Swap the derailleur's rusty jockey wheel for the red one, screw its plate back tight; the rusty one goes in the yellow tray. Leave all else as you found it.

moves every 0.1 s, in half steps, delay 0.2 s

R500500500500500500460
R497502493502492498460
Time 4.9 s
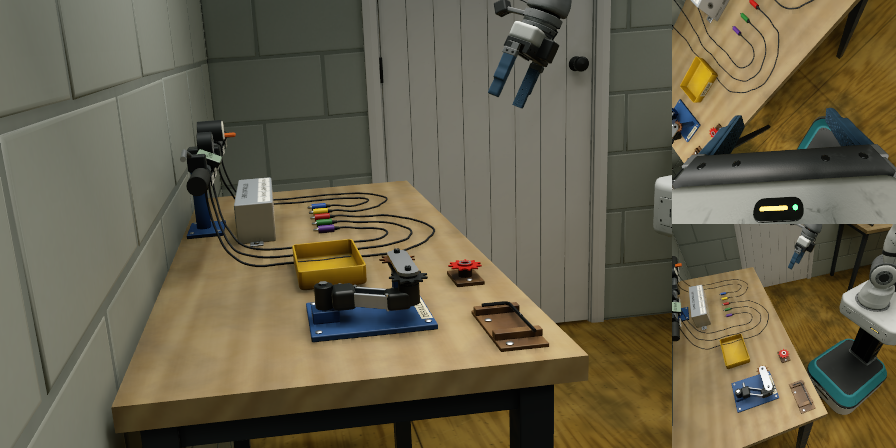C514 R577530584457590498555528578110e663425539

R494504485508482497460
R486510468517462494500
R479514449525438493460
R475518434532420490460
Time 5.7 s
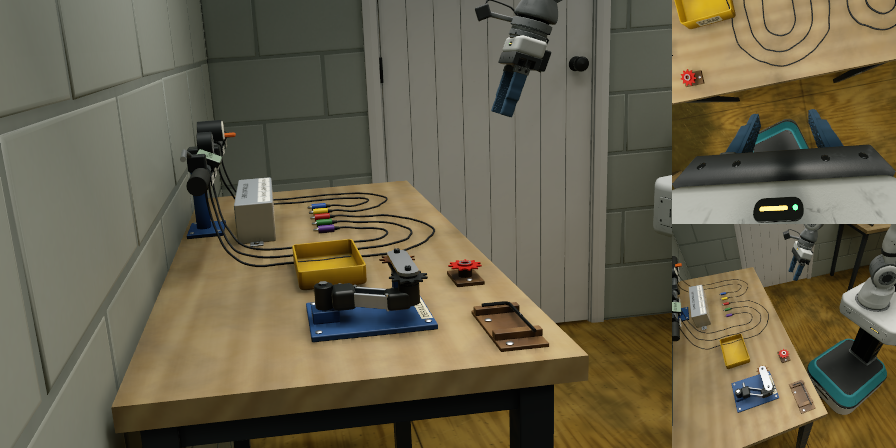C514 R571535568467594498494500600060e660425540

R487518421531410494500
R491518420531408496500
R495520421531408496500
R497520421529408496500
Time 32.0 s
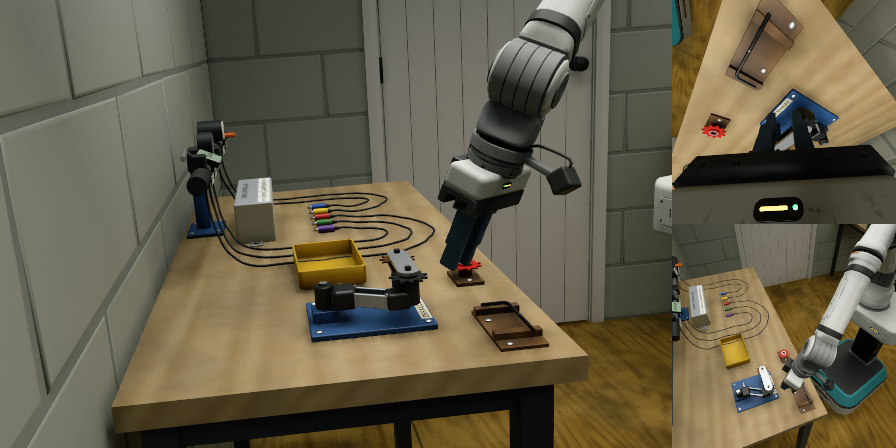C514 R530565460469593520427490433020e608455493

R473490506470592496500
R471490506471592494500
R471494504473592492500
R473494502475590492500
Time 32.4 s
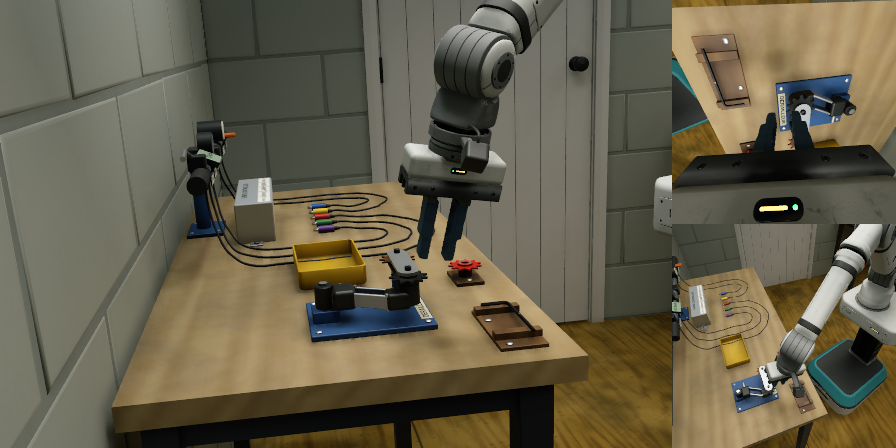C514 R524563462483597515402483497020e603458496

R475500503477584489500
R477504503479572489500
R486514502487548492500
R494518501495526495500
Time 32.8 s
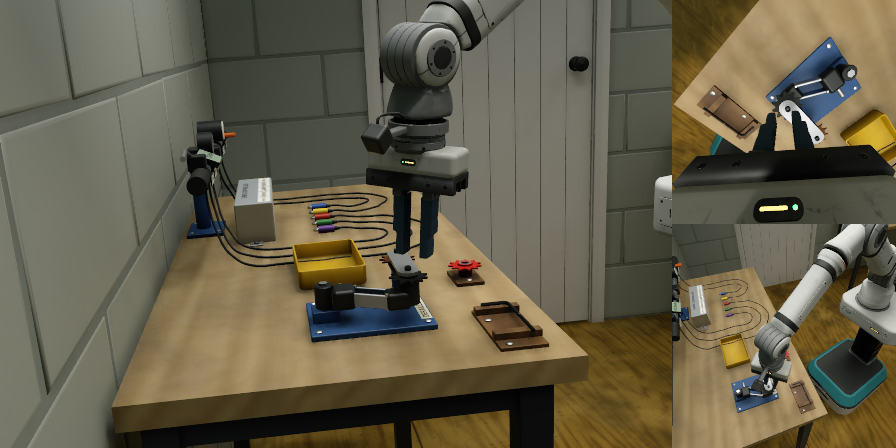C514 R519562462496600504419494559020e596463499

R498516500498510498500
R498510500
R500504500
hold
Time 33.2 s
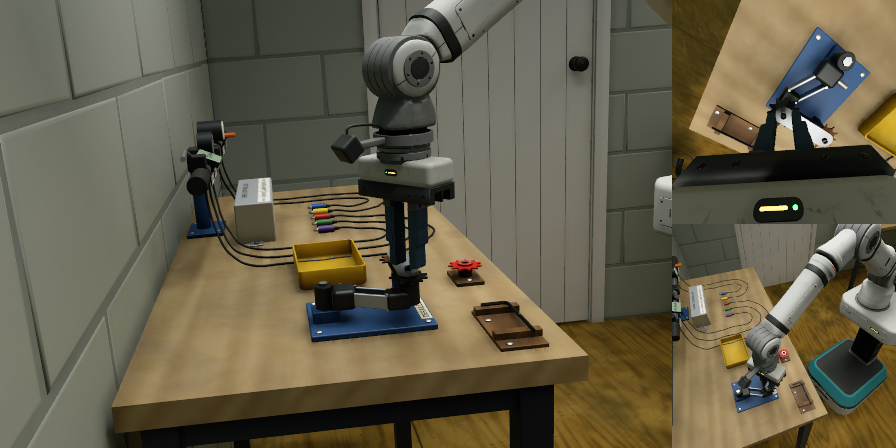C514 R517566462500600500431499572020e592466500

R500500500500500500500
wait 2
R502502500
R500504500500500500480
hold
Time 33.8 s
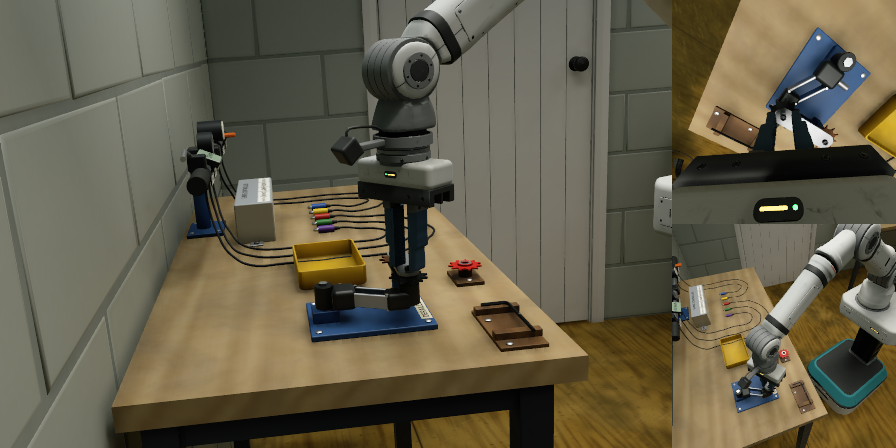C514 R517566462499600500431499572020e592467500

hold
hold
hold
hold
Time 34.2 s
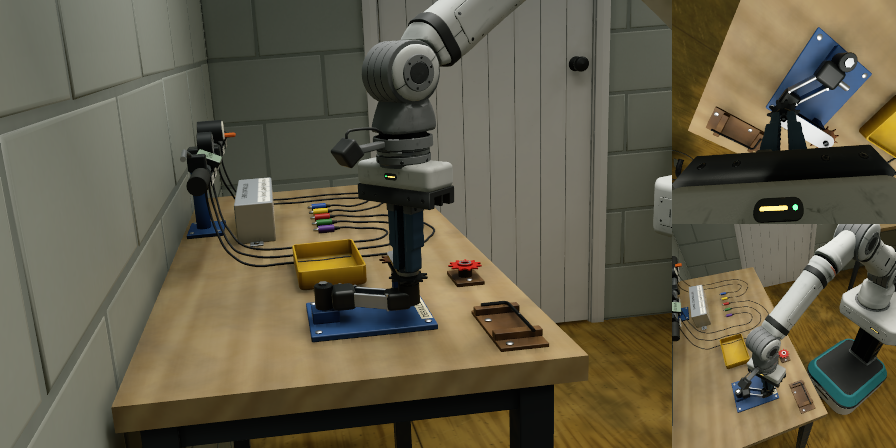C514 R517567462499600500431499572008e592467500

R500500502500492500500
R500500502500456500500
R500500502500416500500
R500500502502394500500
R500500502502390500500
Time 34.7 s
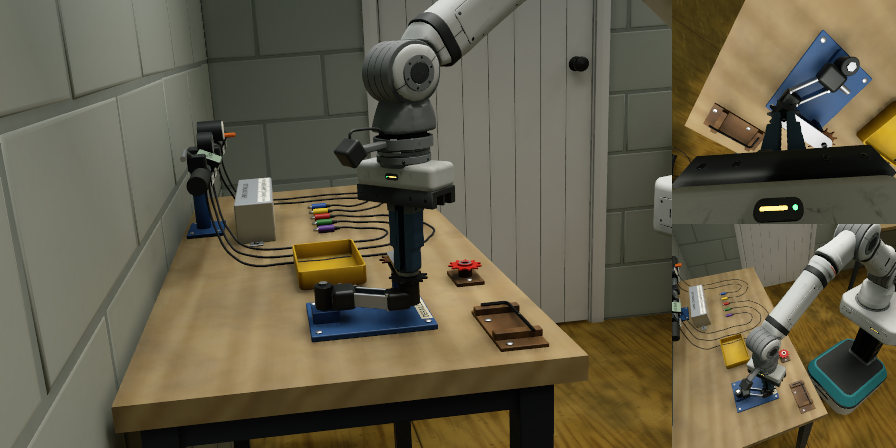C514 R517567462499600500422500563007e592467500

R500500502502390500500
R500500502502390500500
R500500502502390500500
R500500502502390500500
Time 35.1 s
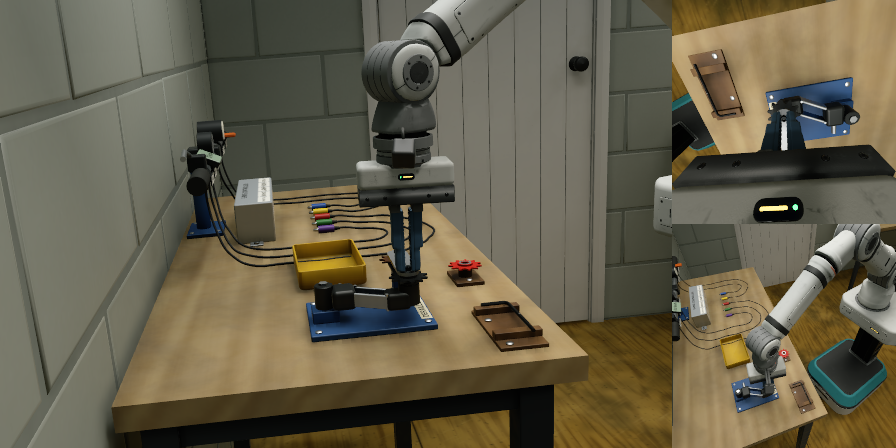C514 R517567462500600500400500490007e592467500

R500500502502390500500
R500500502502390500500
R500500502502390500500
R500500502502390500500
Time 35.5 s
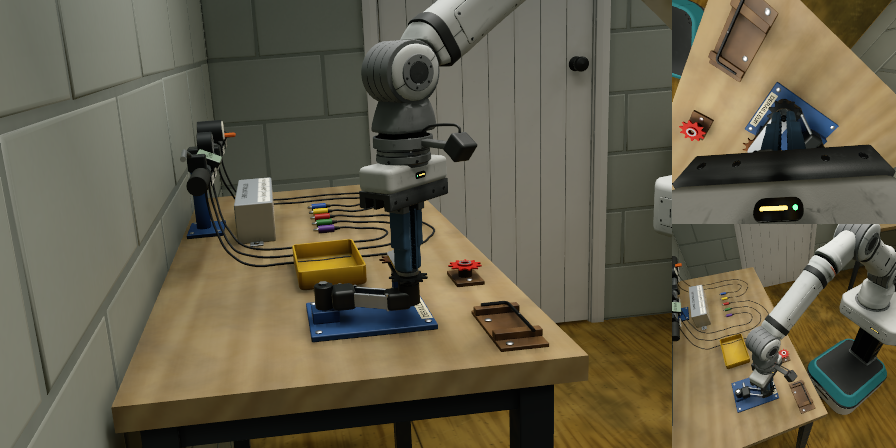C514 R517567462500600500437500422007e592467500

R500498502502390500500
R500498502502392500500
R500498502502392500500
R500498502502390502500
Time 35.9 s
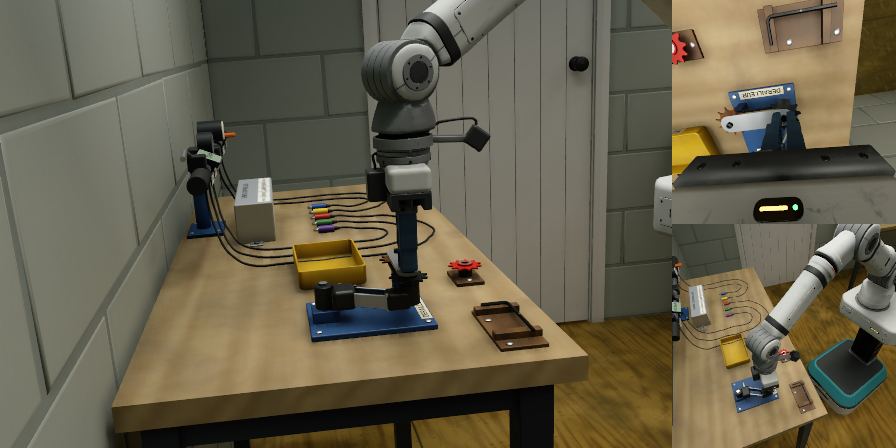C514 R517567462500600500513500401007e592467500

R500498502502390502500
R500498502502390500500
R500498502504390501500
R500498502502392500500
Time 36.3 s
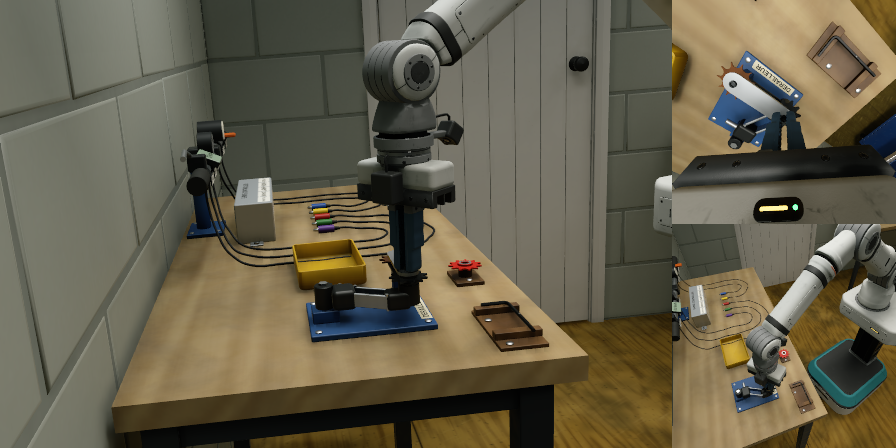C514 R517566462499600500580501440007e592467500

R500498502502392500500
R500498502502398500510
R500498502502434500507
hold
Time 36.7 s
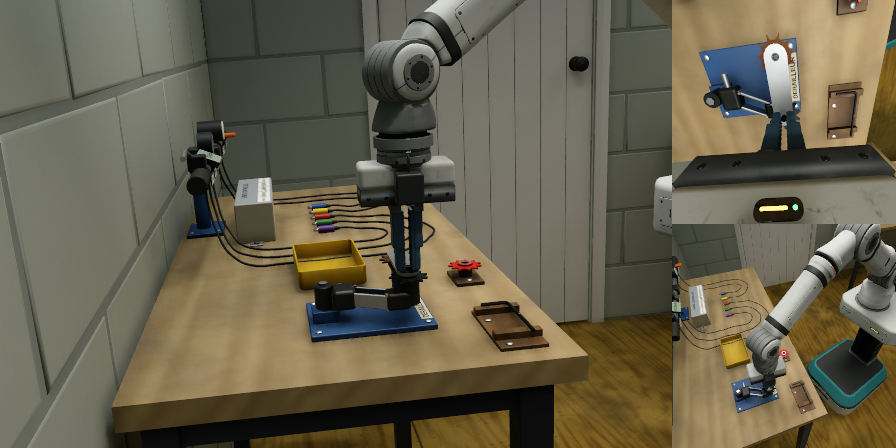C514 R517566462500600500599500514007e592467500

R500498502500496500500
hold
hold
hold
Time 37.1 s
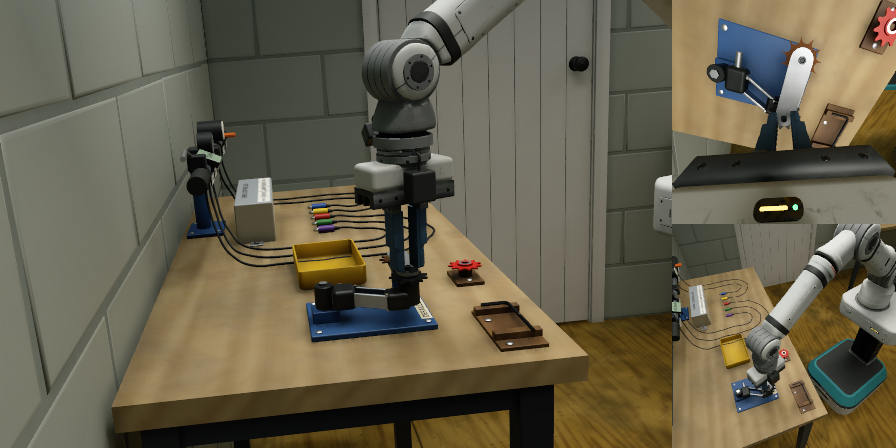C514 R517566462499600501590500543017e592467500

hold
hold
R500496500500546502500
R500492500500590502500
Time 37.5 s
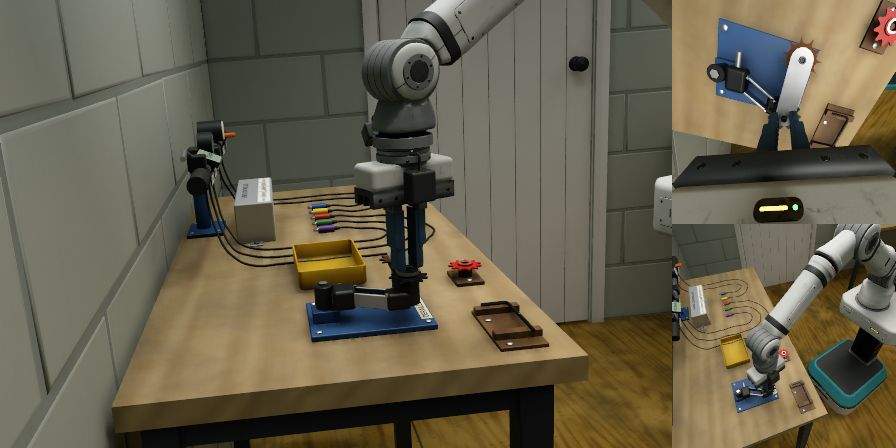C514 R517566462499600500591500543014e592467500

R502488500498610500500
R502488502498612500500
R499492510498612500500
R498498516498612500500
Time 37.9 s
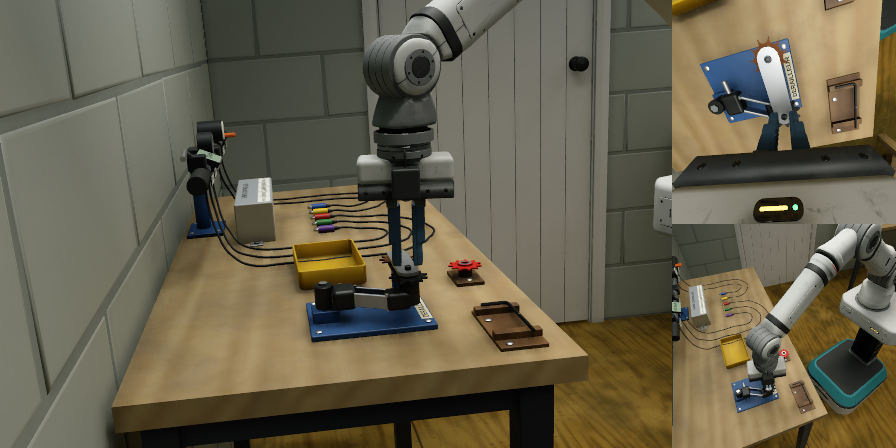C514 R517565462499600501598501482014e592466500

R499500524498612500500
R498500528498612500500
R497500532498612500500
R497502536500612498500
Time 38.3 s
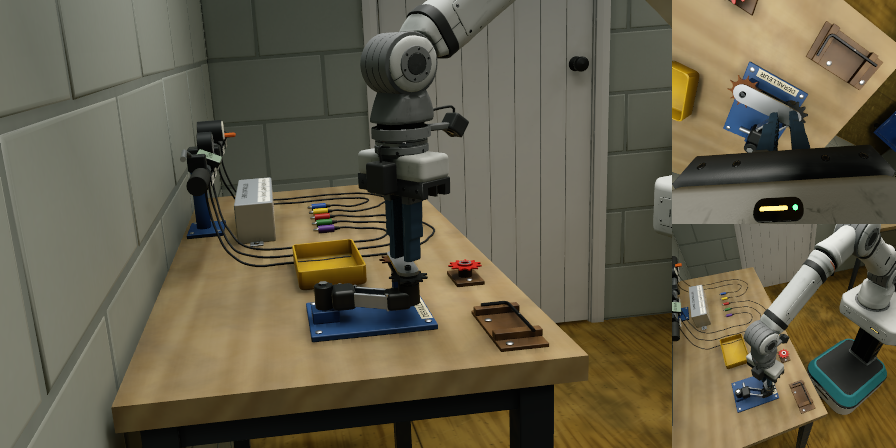C514 R517564466499600501554501416014e593465502

R497500538500612498500
R497498536498612500500
R497498534498612500500
R497500532500612500500
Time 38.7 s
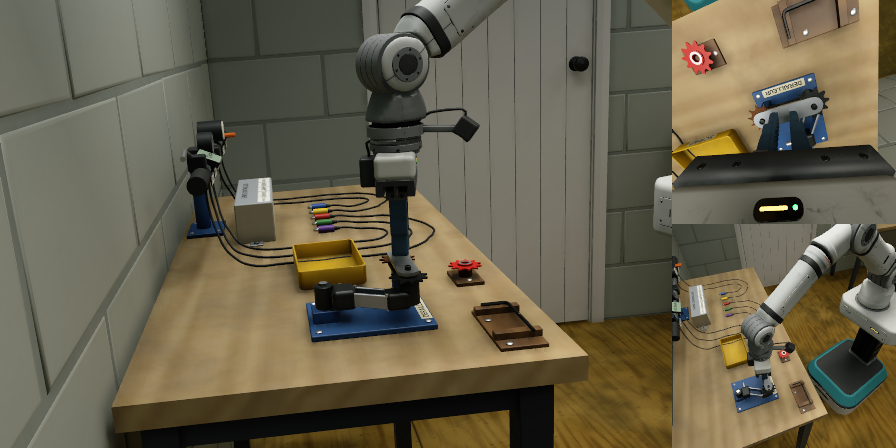C514 R516564474500600501476501403014e592464505

R498502526500612500500
R499502518500612500500
R500500512498612500500
R499502506498612500500
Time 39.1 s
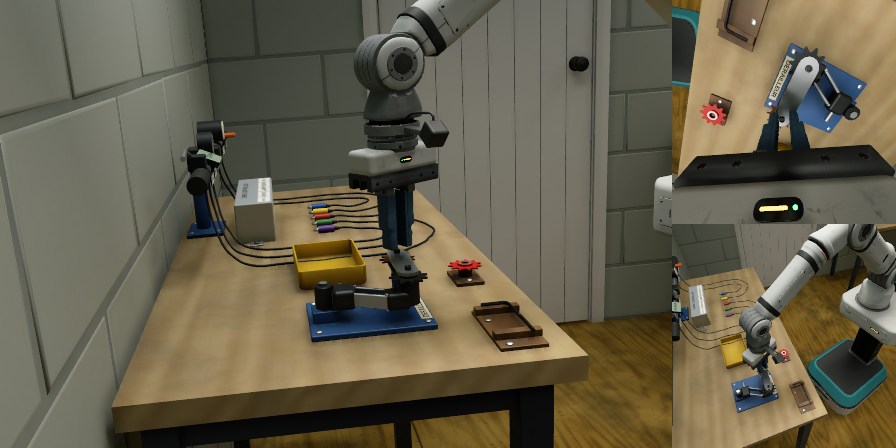C514 R516565480500600500412500452014e592462509

R500504502500612500500
R500508500500612500500
R500510498500612500500
R500508500498604500500
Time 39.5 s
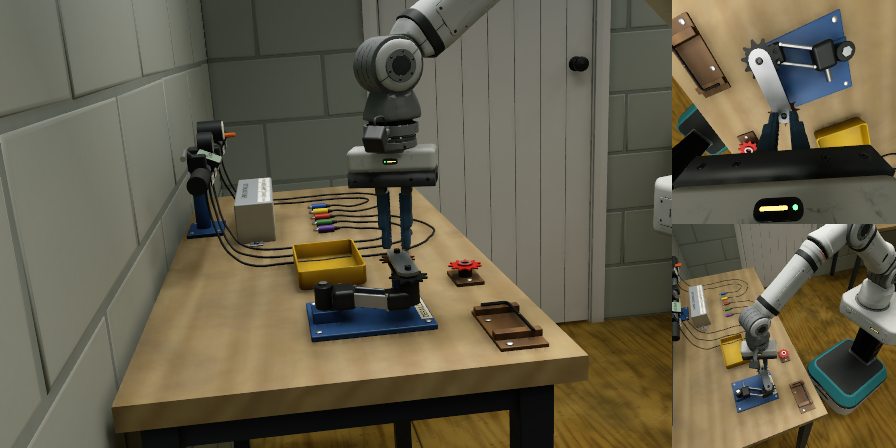C514 R515565481500600500405500531014e592462510

R500504500498566500500
R500500500500526500500
hold
hold
